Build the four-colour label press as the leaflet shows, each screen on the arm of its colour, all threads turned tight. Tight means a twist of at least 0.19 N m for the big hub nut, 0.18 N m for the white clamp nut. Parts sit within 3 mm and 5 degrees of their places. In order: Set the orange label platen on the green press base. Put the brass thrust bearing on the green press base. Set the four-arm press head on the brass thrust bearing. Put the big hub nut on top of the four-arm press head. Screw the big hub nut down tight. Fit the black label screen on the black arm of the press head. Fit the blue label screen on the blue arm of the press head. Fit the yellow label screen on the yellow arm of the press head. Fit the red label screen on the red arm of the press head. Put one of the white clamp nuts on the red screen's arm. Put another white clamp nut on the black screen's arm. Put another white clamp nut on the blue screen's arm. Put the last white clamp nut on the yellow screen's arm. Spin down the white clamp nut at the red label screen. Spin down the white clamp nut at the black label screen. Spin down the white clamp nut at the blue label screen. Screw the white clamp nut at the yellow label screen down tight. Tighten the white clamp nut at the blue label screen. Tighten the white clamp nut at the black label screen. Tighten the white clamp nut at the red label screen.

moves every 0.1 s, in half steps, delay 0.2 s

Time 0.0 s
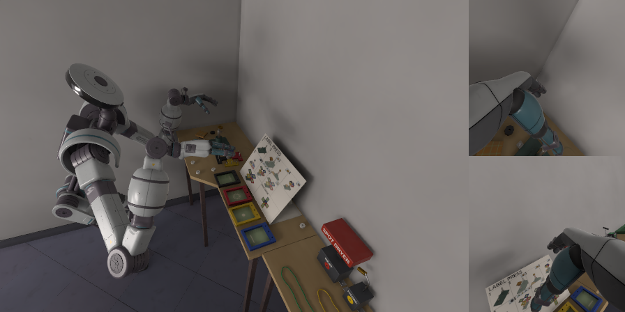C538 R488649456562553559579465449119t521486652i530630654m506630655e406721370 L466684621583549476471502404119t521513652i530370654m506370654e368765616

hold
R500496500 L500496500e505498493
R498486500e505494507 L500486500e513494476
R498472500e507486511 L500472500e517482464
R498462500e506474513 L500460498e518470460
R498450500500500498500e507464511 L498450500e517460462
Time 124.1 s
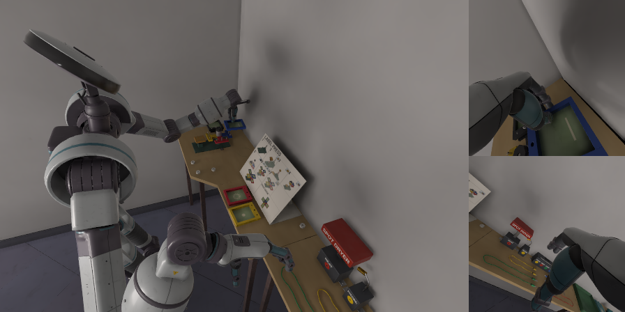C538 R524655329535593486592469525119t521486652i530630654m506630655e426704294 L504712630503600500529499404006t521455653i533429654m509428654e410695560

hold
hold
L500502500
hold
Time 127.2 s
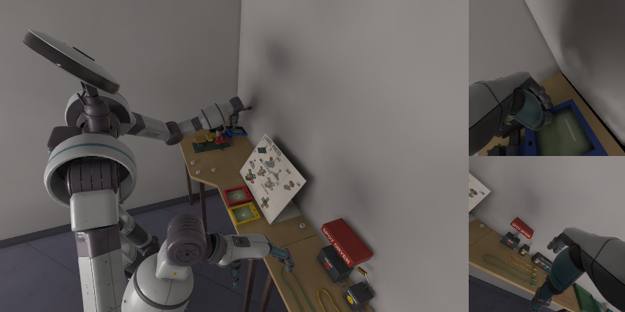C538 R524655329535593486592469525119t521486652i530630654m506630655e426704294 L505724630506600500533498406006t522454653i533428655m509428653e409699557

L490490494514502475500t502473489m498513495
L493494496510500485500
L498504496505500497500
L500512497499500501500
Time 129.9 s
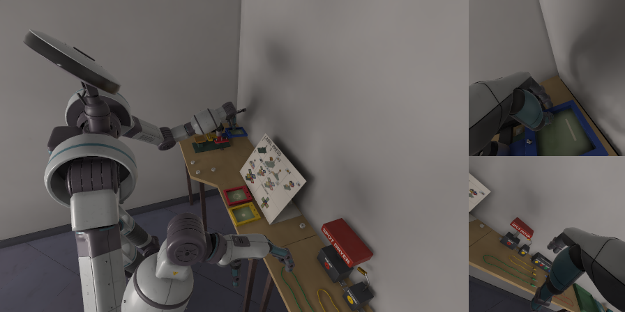C538 R524655329535593486592469525119t521486652i530630654m506630655e426704294 L504727630522597509532501405010t523456652i534425655m508425654e399707555

Lt497511501m500498501
L499500499t497509501
L500488500
L500470500
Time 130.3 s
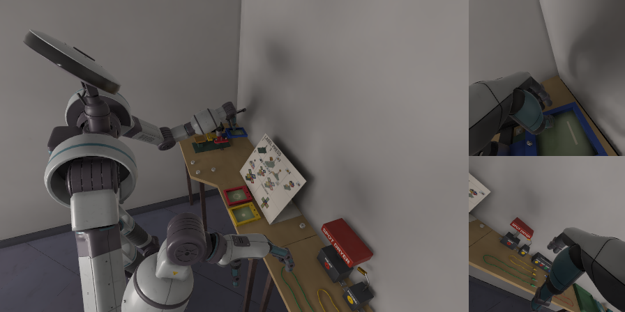C538 R523655329535593486592469525119t521486652i530630654m506630655e426704294 L504727630522597509532501405025t522464653i534419655m508419655e399707555

L500448500t499500501
L500452500t501496500
L500474500t501495500
hold
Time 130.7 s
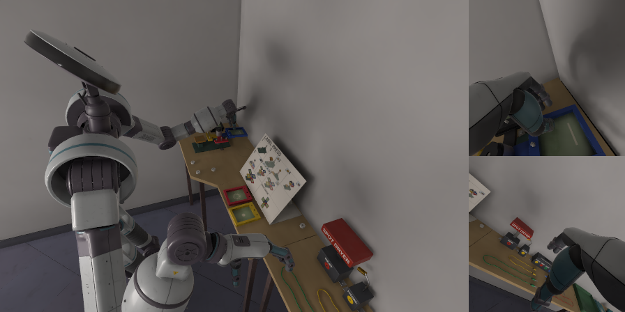C538 R524655329535593486592469525119t521486652i530630654m506630655e426704294 L504719630522597509532501405030t520469654i534419655m508419655e400705556

hold
hold
hold
hold
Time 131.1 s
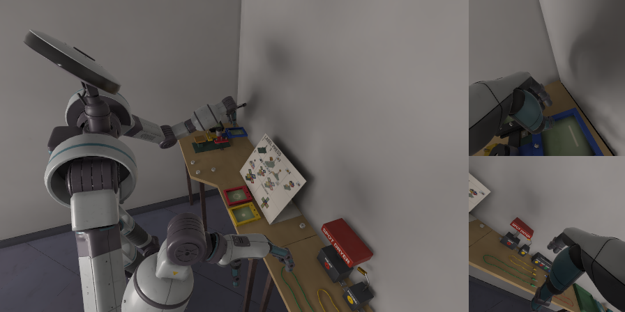C538 R524655329535593486592469525119t521486652i530630654m506630655e426704294 L504717630522597509532501405025t521465654i534419655m508419655e400704556

L508474497503512500500t500501500i500499500m501499500
L519448493506522500500e494480522
L527424479507532501500
L530422460507536501500
L530428439508538500500
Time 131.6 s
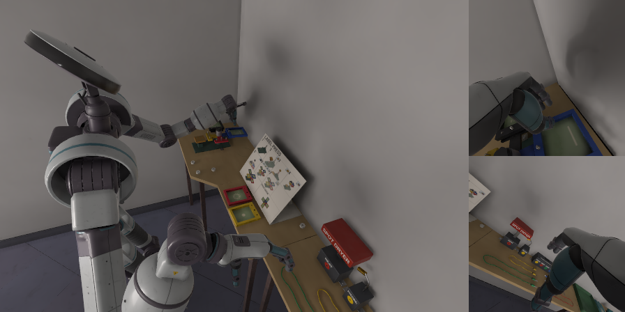C538 R524655329535593486592469525119t521486652i530630654m506630655e426704294 L507710629522597509522504403027t521466654i534419655m509419655e399701560

L530434427508538500500
L528446418508540500500e486500506
L525454412510540498500e483502507
L521462407510540498500e483504504
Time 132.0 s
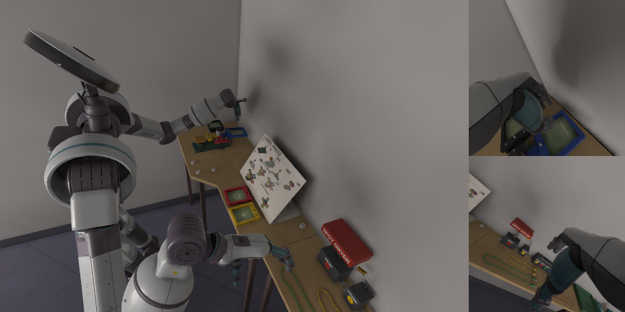C538 R524655329535593486592469525119t521486652i530630654m506630655e426704294 L514694613524597509492512401027t521466654i534418655m509419655e398700561

L521468404510538498500e489506501
L520472403508538500500e490506499
L518478401510538501500e490506499
L518480398511538499500e491504498
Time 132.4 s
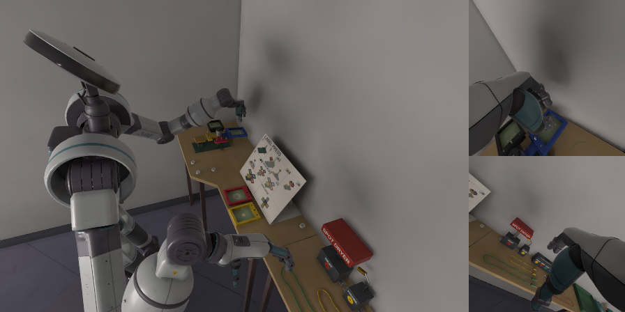C538 R523655329535593486592469525119t521486652i530630654m506630655e426704294 L518688597527596511469519407027t521466654i534418655m509419655e395701562

L517484400511538499500
L515486399511540499500
L514490397511540502500
L514494397511538502500
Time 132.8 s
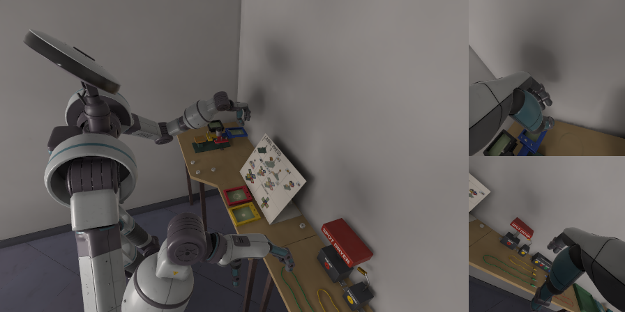C538 R524655329535593486592469525119t521486652i530630654m506630655e426704294 L522683576530595512445527421027t521466654i534418655m509419655e394702561

L514496397511538502500e506498500
L514498397511538502500e507498501
L512498396511538502500e511498499
L512500396511538502500e515498495
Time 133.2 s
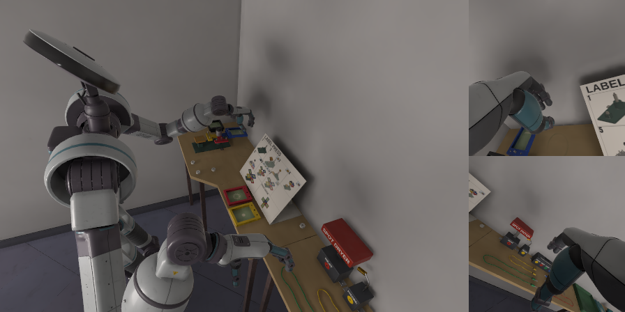C538 R524655329535593486592469525119t521486652i530630654m506630655e426704294 L525682555531594513425532442027t521466654i534418655m509419655e395702561

L512502396512538505500
L511506395512538505500
L511510395509540505500
L510512396509540505500
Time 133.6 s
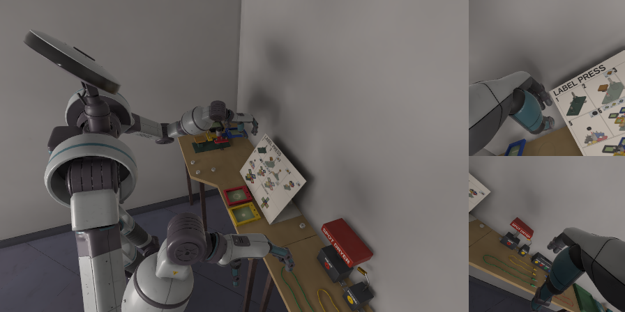C538 R524655329535593486592469525119t521486652i530630654m506630655e426704294 L528682531532594514411534470027t521466654i534418655m509419655e400701560

L508512398509538505500
L508516398510538506500
L510516396507538507500
L508520398507538507500e536492487
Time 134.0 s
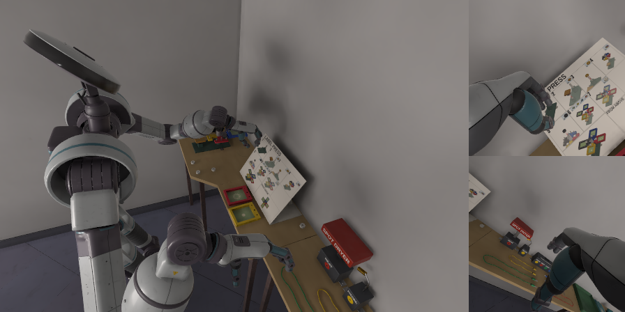C538 R524655329535593486592469525119t521486652i530630654m506630655e426704294 L530685512531594512406532494027t521466654i534418655m509419655e406701557

L505524398507540507500
L504526399507540507500
L503530401506540508500
L503532401505540507500
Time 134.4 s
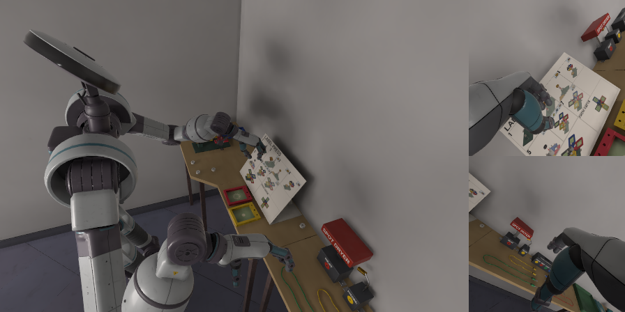C538 R524655329535593486592469525119t521486652i530630654m506630655e426704294 L532689491530595510406527523027t521466654i534418655m509419655e413700554

L503536404503540508500
L502542405503538508500
L499546408503538508500
L495554410502540507500
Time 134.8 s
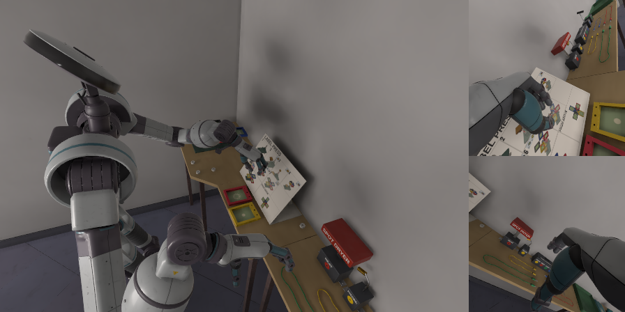C538 R524655329535593486592469525119t521486652i530630654m506630655e426704294 L532697468527596507417520552027t521466654i534418655m509419655e421700548

L494556417500540506500
L491566423500540506500
L490572430502540504500
L487582440502540504500
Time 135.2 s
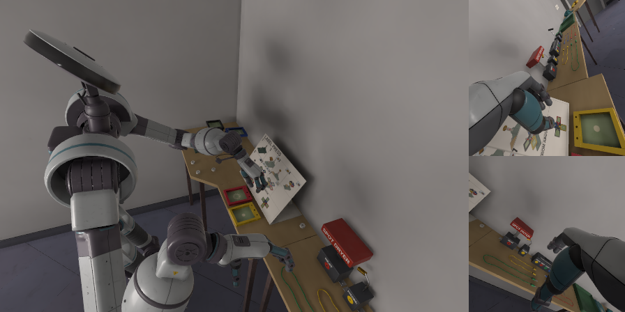C538 R524655329535593486592469525119t521486652i530630654m506630655e426704294 L531709450523597502434515573027t521466654i534418655m509419655e426701542

L483586450502540504500
L481582467500536503500
L483568480499528501500
L490542494499516501500
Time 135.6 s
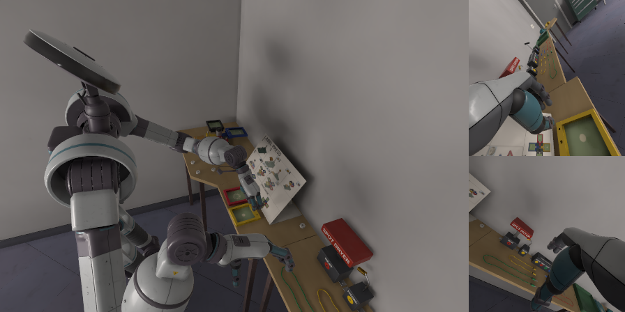C538 R524655329535593486592469525119t521486652i530630654m506630655e426704294 L528724440521598498454512588027t521466654i534418655m509419655e427703539

L496518499
L500502500500502500500
hold
hold
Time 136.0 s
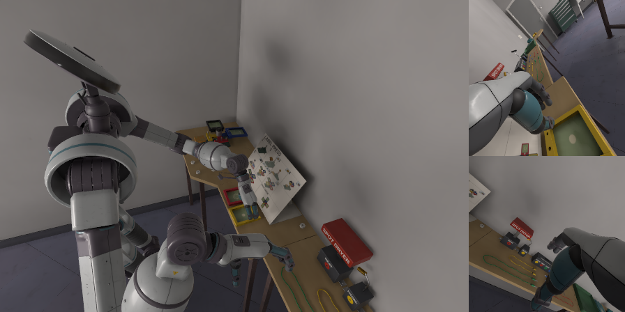C538 R524655329535593486592469525119t521486652i530630654m506630655e426704294 L527731438520598495463512592027t521466654i534418655m509419655e426704539

hold
L503512500503500511500
L504526501506502524500
L507536501507502528500
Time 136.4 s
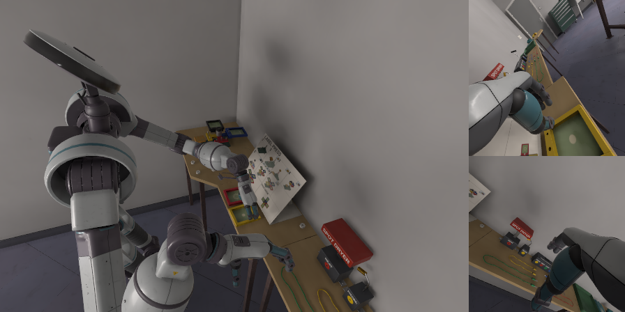C538 R523655329535593486592469525119t521486652i530630654m506630655e426704294 L527733439515599497463509592027t521466654i534418655m509419655e427703538

L507540501507502525500
L503542500504500517500
L501538501503500508500
L499532501
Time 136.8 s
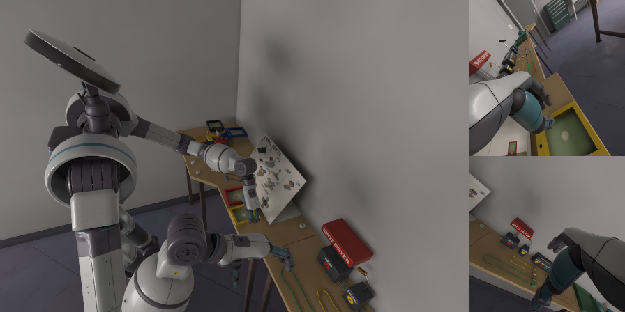C538 R524655329535593486592469525119t521486652i530630654m506630655e426704294 L527741439500600500463500593027t521466654i534418655m509419655e433702534

L500524500
L500514500
hold
L500502500
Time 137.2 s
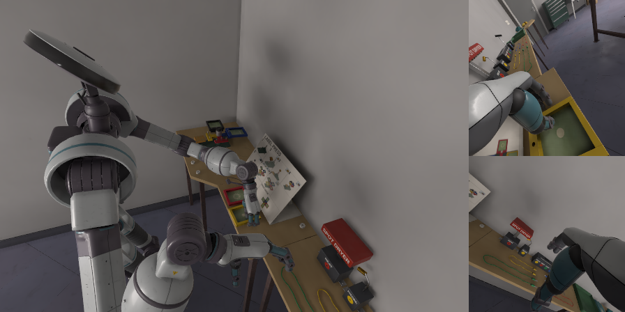C538 R524655329535593486592469525119t521486652i530630654m506630655e426704294 L527745439500600501463499593027t521466654i534418655m509419655e433703532

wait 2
Lt501495500i500504500m500504500
Lt501493500i500506500m500506500
Li500506500m500506500
Lt500493500i500506500m500506500
Lt500494500i500506500m500506500
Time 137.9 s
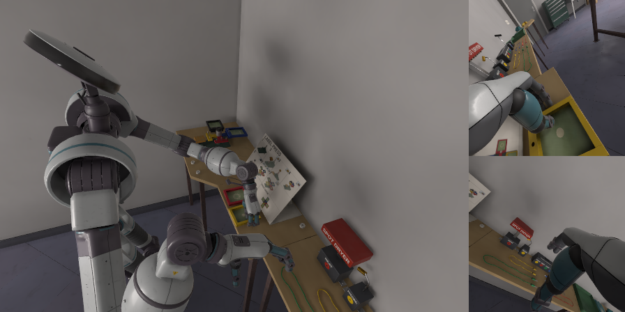C538 R524655329535593486592469525119t521486652i530630654m506630655e426704294 L527745439500600501463499593018t521462654i534423655m509423655e433703532

Lt500493499i500506499m500501499
Li500501499
Lt501487496i499506498m499506497
Lt502477492i498512496m499513496
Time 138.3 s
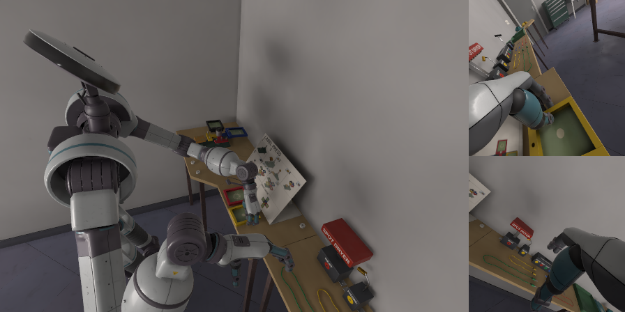C538 R524655329535593486592469525119t521486652i530630654m506630655e426704294 L527745439500600501463499593010t521457654i534428655m510427655e433703532

Lt504470487i497517493m498517493
L500498500i497516494m498515493
L500492500t504470487
L500486500
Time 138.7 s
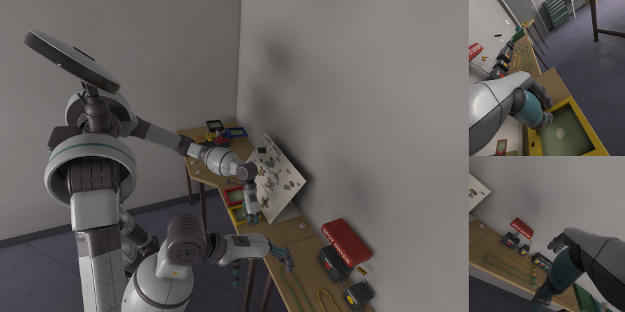C538 R524655329535593486592469525119t521486652i530630654m506630655e426704294 L527745439500600501463499593006t521455653i534429655m508429654e433703532

L500480500
L500478500
L500476500
L500476500
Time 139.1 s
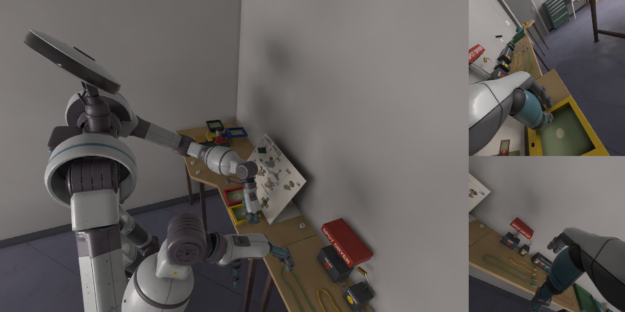C538 R524655329535593486592469525119t521486652i530630654m506630655e426704294 L527742439500600500463500593006t521455653i534429655m508429654e433702533

L500476500
L500480500
hold
L500498500
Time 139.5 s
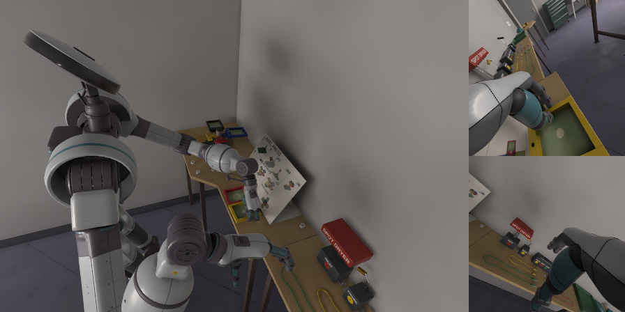C538 R524655329535593486592469525119t521486652i530630654m506630655e426704294 L527737439500600500463500593006t521455653i534429655m508429654e434700534

hold
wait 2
L495476512500500497500
L486452528501500493500
L474438557504502490500
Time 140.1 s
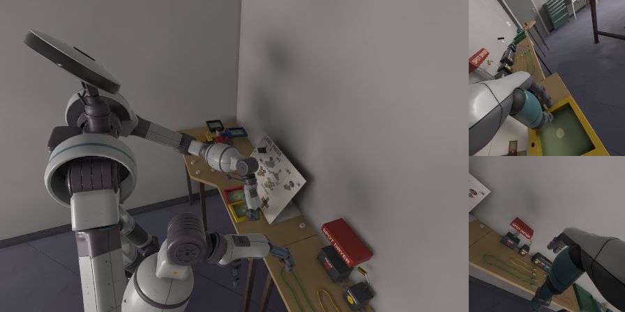C538 R524655329535593486592469525119t521486652i530630654m506630655e426704294 L527737439500600500463500593006t521455653i534429655m508429654e434700535

L458446580503502487500
L450454598503502484500t503470488i496516494
L446464602505502483500
L446472602505502483500
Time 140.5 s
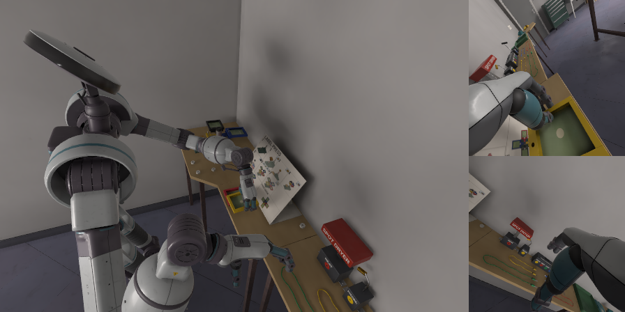C538 R524655329535593486592469525119t521486652i530630654m506630655e426704294 L521725452509600502464501593006t521455653i534429655m508429654e424696549

L448476604506502484500
L447482605506502484500
L448484606505502486500
L447486608505502488500
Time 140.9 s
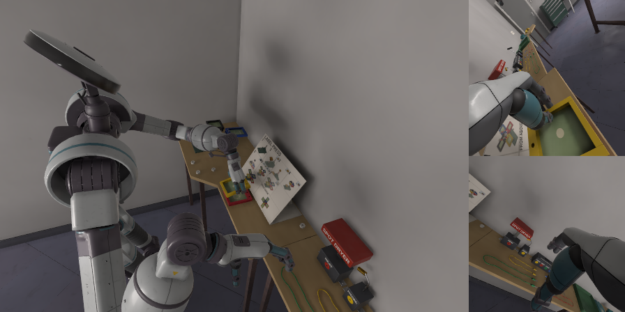C538 R524655329535593486592469525119t521486652i530630654m506630655e426704294 L510719473522597506466502594006t521455653i533429655m508429654e405692565

L447486608504502490500
L448490606504502493500
L448492606502502494500
L448492606503502497500
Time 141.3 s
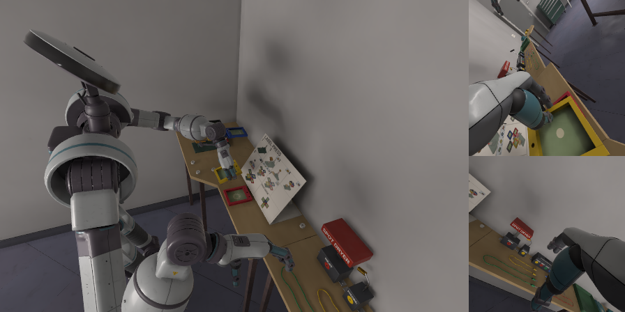C538 R524655329535593486592469525119t521486652i530630654m506630655e426704294 L499716495531595508467503594006t521455653i533429655m508429654e383683579

L450492608
L451492606502502504500
L450494608500502508500e425428533
L451494609499502510500
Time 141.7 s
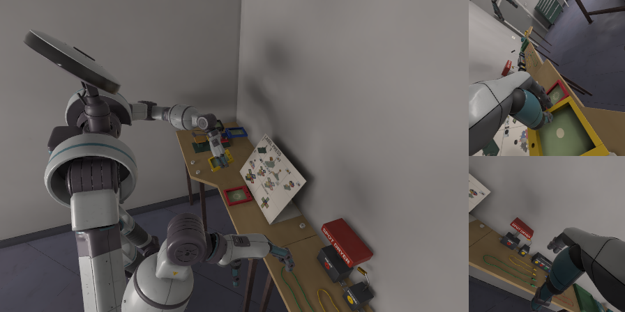C538 R524655329535593486592469525119t521486652i530630654m506630655e426704294 L488715516533594509468503595006t521455653i533429655m508429654e363670587

L451496609498502511500
L452498608498502514500
L452498608498502517500
L452498608497502519500
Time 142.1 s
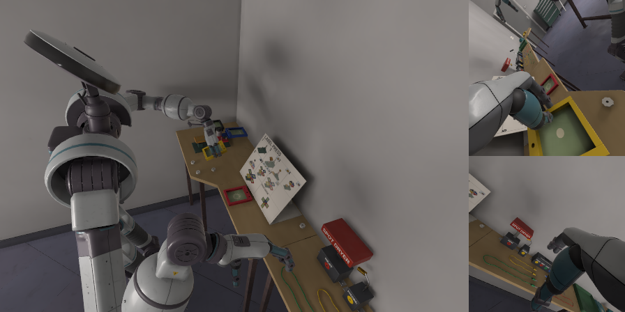C538 R524655329535593486592469525119t521486652i530630654m506630655e426704294 L476714541526596507470502595006t521455653i533429655m508429654e350657591

L452500608497502521500
L452502608496502523500
L452504608496500523500
L452506608497500521500
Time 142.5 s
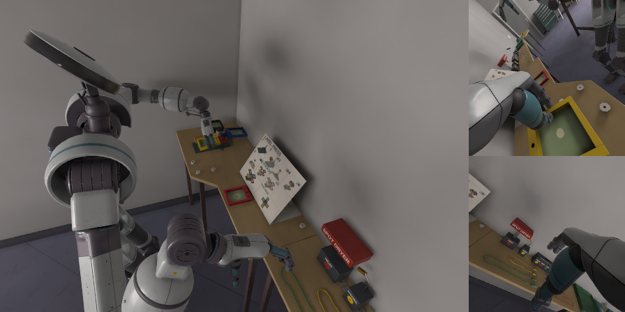C538 R524655329535593486592469525119t521486652i530630654m506630655e426704294 L466713560515599503471501596006t521455653i533429655m508429654e344650592

L456508603498502520500e500486503
L463512587499502516500t502470488i498517493m500513494e506494502
L471514565499502510500e504500501
L482512535499500507500
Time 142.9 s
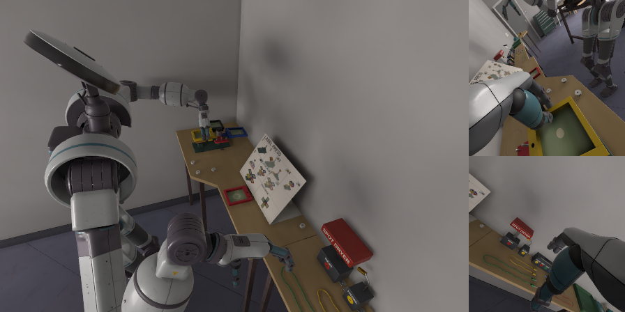C538 R523655329535593486592469525119t521486652i530630654m506630655e426704294 L456714581502600500472501596006t521455653i533429655m508429654e343647593

L494502513502500504500
L500500500
hold
hold
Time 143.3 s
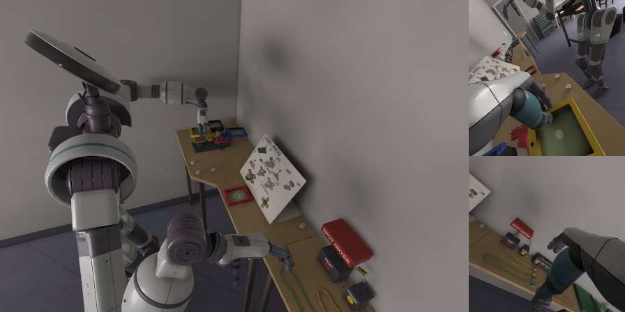C538 R524655329535593486592469525119t521486652i530630654m506630655e426704294 L453716588499600499472501596006t520456653i534430654m509429654e343647593

hold
L503506497503494500500
L504510493504488498500
L502512494504490498500
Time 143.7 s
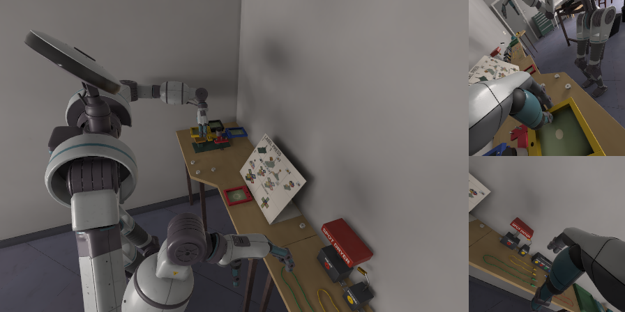C538 R524655329535593486592469525119t521486652i530630654m506630655e426704294 L453716588499600499472500596006t520456653i534430654m509429654e343647593

L501510499
L501512499t504469487
L500512500
hold
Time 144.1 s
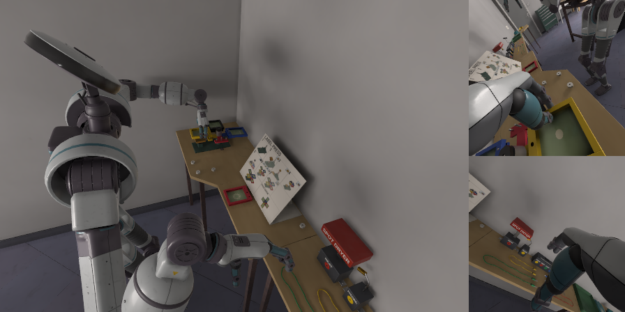C538 R523655329535593486592469525119t521486652i530630654m506630655e426704294 L453719587499600501467498594006t520456653i534430654m509429654e342647593

L500502500
hold
hold
hold
L497506500
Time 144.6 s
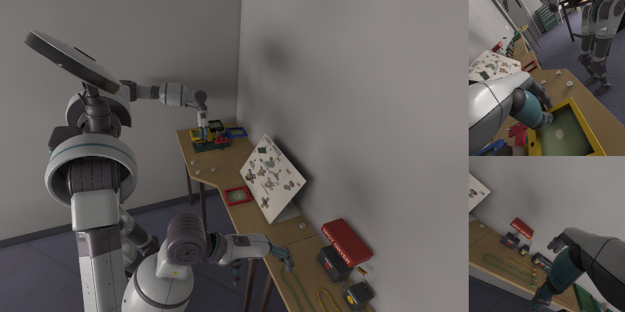C538 R524655329535593486592469525119t521486652i530630654m506630655e426704294 L454720587499600501467499594006t520455653i534430654m509429654e342647593

L497514500
L497518500
L500518500
L500516500
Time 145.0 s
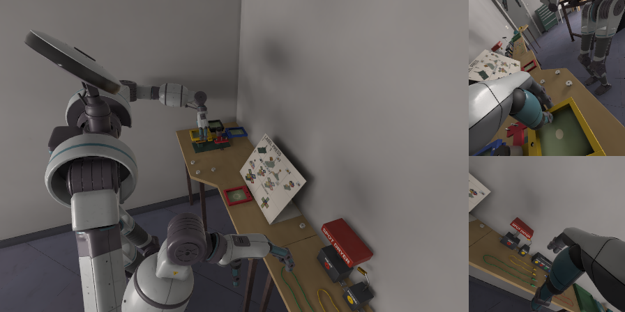C538 R524655329535593486592469525119t521486652i530630654m506630655e426704294 L453722587499600501467499594006t520455653i534430654m509429654e342648593

L500514500
L500508500
hold
hold
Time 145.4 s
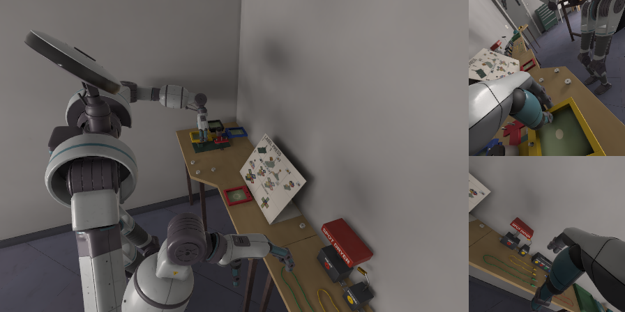C538 R524655329535593486592469525119t521486652i530630654m506630655e426704294 L453725587499600501467499594006t520455653i534430654m509429654e343649592

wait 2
Lt502484495i498508497m499507497
L500500500t499500500i500501500m500501500
Lt500501500i500499500m500499500
hold
Lt500499500i500499500m500499500
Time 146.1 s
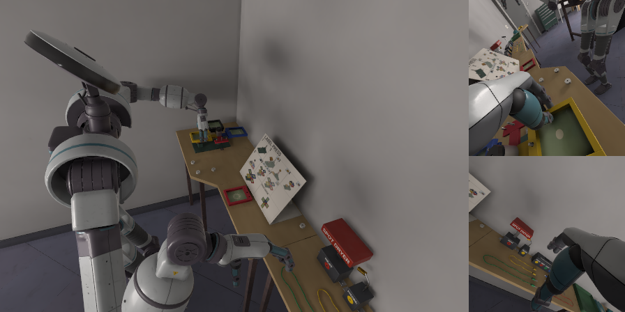C538 R524655329535593486592469525119t521486652i530630654m506630655e426704294 L453725587499600501467499594009t520458654i534429655m509428655e343649592

Lt500500499i500499500m500499500
Lt500504499i500495499m500495499
Lt501508499i500492499m500491499
Lt501506500i500493500m500494500
